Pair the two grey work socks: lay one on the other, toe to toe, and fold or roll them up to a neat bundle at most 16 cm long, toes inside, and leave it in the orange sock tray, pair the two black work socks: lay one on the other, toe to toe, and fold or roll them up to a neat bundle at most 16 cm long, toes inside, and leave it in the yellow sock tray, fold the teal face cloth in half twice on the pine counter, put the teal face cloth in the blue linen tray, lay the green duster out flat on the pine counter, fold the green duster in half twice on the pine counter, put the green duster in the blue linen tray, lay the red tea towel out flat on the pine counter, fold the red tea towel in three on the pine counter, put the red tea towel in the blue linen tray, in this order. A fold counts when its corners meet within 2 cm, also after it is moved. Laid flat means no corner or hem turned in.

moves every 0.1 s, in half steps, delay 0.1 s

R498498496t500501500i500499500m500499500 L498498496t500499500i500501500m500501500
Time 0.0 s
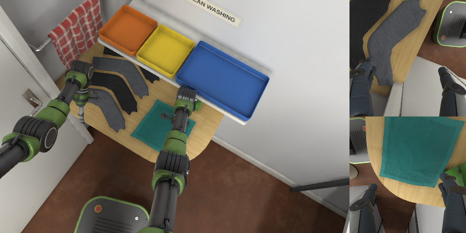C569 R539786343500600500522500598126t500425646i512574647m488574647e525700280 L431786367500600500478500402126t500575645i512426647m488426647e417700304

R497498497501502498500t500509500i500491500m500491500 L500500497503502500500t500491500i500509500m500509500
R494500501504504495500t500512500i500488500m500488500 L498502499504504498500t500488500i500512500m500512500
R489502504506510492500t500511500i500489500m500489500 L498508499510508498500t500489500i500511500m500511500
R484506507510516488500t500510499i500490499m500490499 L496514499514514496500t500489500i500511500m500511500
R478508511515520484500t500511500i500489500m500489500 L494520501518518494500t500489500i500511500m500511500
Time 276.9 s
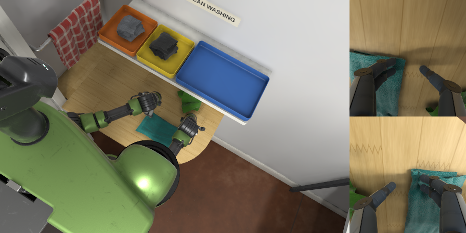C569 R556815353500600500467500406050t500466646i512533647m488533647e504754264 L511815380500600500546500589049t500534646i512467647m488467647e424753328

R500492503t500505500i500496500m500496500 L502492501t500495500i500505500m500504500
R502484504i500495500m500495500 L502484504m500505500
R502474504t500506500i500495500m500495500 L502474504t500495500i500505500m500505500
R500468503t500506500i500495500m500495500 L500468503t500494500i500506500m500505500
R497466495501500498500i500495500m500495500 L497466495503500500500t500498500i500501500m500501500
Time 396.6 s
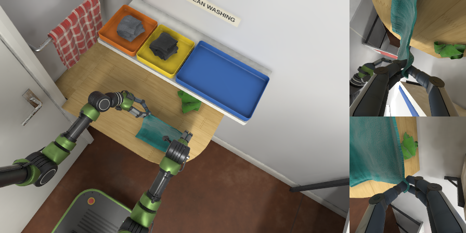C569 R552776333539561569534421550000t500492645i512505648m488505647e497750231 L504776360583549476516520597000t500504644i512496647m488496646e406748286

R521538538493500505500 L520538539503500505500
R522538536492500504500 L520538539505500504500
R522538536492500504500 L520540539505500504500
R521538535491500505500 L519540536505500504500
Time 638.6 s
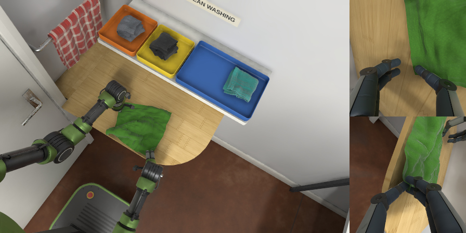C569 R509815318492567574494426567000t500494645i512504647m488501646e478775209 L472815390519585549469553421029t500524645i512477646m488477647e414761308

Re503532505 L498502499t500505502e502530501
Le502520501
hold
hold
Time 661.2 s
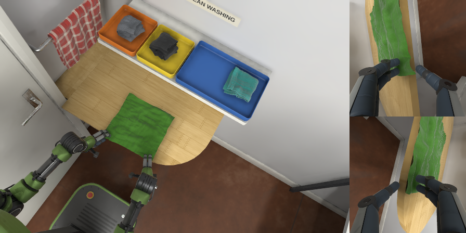C569 R507820310499562579499421562035t500473646i512525646m488525647e473777198 L450820339560561551454579460035t500527646i512474647m488475647e370776252

R498502499t500495500i500505500m500505500 L503502500t500504500i500496500m500496500
R498502499 L503504500t500504500i500497500m500496500
R498504499t500496500i500504500m500505500 L502504501t500504500i500496500m500496500
R499504502t500497500 L502504501t500504500i500496500m500496500
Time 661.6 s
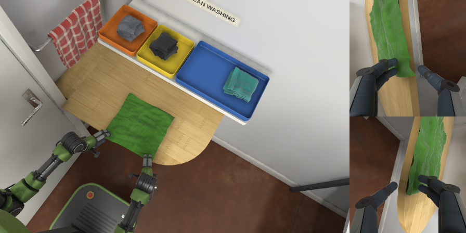C569 R507820310500562579499421562044t500469646i512530646m488530647e473777198 L451820339560561551454579460043t500531646i512471647m488471647e370776252

R499504502 L502504501
hold
hold
hold
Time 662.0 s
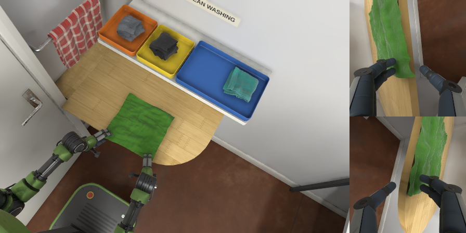C569 R506821310499562579499421562049t500466646i512532646m488533647e474777198 L451821339560561551454579460050t500534646i512467647m488467647e370776252

L500500500
R501500498 L505498507
R504500498 L510498513
R507500498 L513496516
R508500499 L513496516
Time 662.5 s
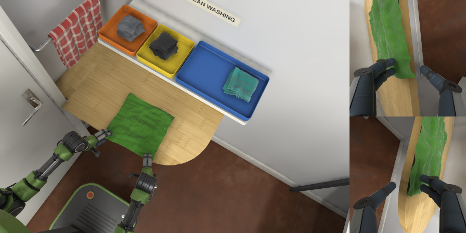C569 R507821310500562579499421562049t500466646i512532646m488533647e474777198 L452821340560561551454579460050t500534646i512467647m488467647e371777253

R508502499 L510494510
R508502499 L506490505t500499500i500501500m500501500
L500486500t500495499i500504499m500504499
R506500499 L498480499t500499500i500501500m500501500
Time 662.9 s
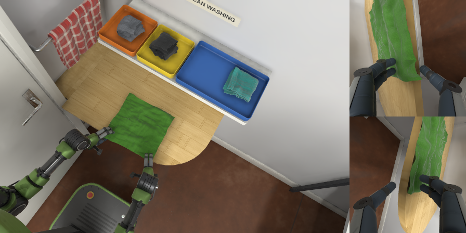C569 R508822311499562579499421562049t500466646i512532646m488533647e474777199 L454820342560562551454579460050t500534646i512467647m488467647e373777255

R506500499 L497476497t500495499i500504499m500504499
R508500499 L498476496t500497500i500503500m500503500
R507502498 L497482495t500496499
R507506498 L497490495t500498500i500502500m500502500
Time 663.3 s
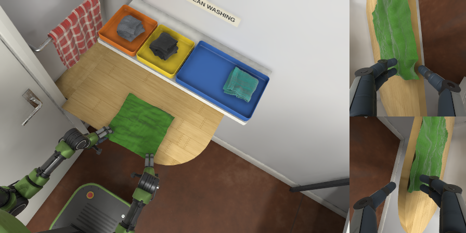C569 R509822311499562579499421562049t500466646i512532646m488533647e473777199 L454817342560561551454579460041t500529645i512471646m488471646e373777255

R504508498 L495498496t500497500m500502500
R503508500 L495502496t500493499i500505499m500505499
R501508498 L495504496t500497500i500504500m500504500
R500510497 L495506496i500501500m500501500
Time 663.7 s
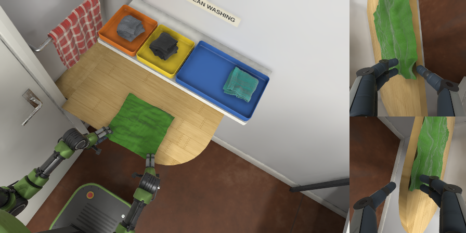C569 R510823311499562579499421562049t500466646i512532646m488533647e473778200 L453816342560561551454579460033t500524645i512474646m488475646e372777255

R500510497 L495506496t500495499i500504499m500504499
R498510499 L497506495t500497501i500504501m500504501
R498508499 L497504495t500497501i500503501
R498508499 L497504495t500497501i500503501m500503501
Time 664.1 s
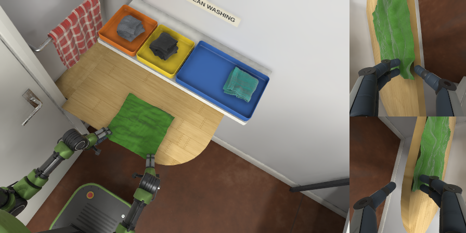C569 R510825310499562579499421562049t500466646i512532646m488533647e473777200 L453817341560561551454579460026t500521644i512478646m488478646e372777254

L495504496t500496500i500505500m500505500
L494504495t500495500i500505500m500506500
L495504496i500505500m500505500
L495504496t500497499i500502499m500502499
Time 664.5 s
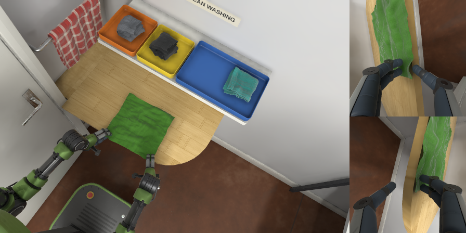C569 R510826311500562579499421562049t500466646i512533646m488533647e473777199 L452818341560561551454579460017t500517645i512483647m488483647e371777253

L495506496t500492497i500506498m500506498
L495506496t500495500i500505500m500505500
L495506493t500498501i500503501
L495506493t500499502i500503501m500503501
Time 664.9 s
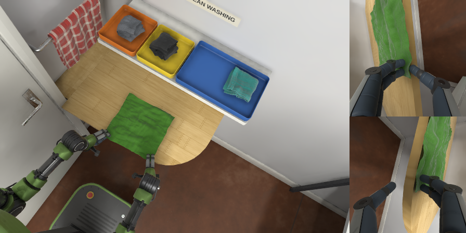C569 R510826310500562579499421562050t500466646i512533646m488533647e473777199 L451819340560561551454579460006t500511644i512487646m488488646e371777253

Lt500497501i500504500m500505500
Lt500495500i500505500m500505500
Lt500494500i500505500m500505500
Lt500494500i500505500m500505500
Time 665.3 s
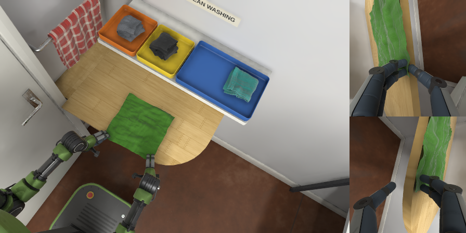C569 R510826310500562579499421562050t500466646i512533646m488533647e473777199 L451820340560561551454579460000t500508646i512492647m488493647e370776252

Lt500494500i500505500m500506500
Ri500500501 Li500506500m500507499
Lt500495498i500503499m500505498
Lt500488494i500509496m500510495
Lt500482491i500513494m500515493
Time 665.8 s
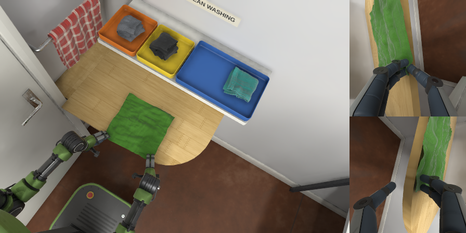C569 R510826310500562579499421562050t500466646i512533647m488533647e473777199 L451820340560561551454579460000t500506648i512494648m488494649e370776252

Ri500500499 Lt500479489i500516492m500518492
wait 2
R498498496 L498500499
R496498492 L498500496
R494498488 L495498493
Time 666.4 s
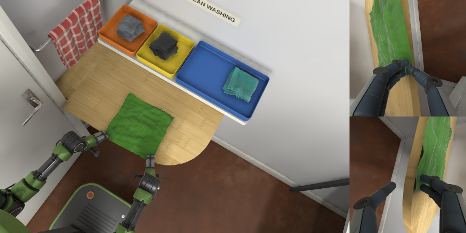C569 R510826310499562579499421562050t500466646i512533646m488533647e473777199 L451820339560561551454579460000t500504646i512495647m488495648e370776252

R494500485 L495498491
R493498484 L495498491
R493498484 L495498491
R493498484 L496496492
